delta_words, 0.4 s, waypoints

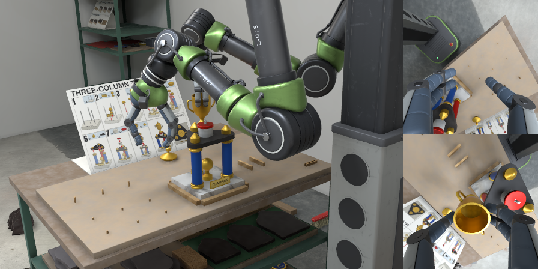R -18 374 1437, 1 100 2, 7 2 -100, 50, tips 0 -33 145, 12 34 146, -12 34 147. L -136 393 1135, 0 100 0, -98 0 17, 53, tips 0 36 146, 12 -35 147, -12 -34 147. Base. Camera 638, -1 32 95, 100 4 0

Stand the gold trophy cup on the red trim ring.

R right 11 up 52 near 49 tipnear 1 ccw 20 close 15t500515497i500488498m500486498 L right 0 close 1t500501500i500499500m500500500 B500500500
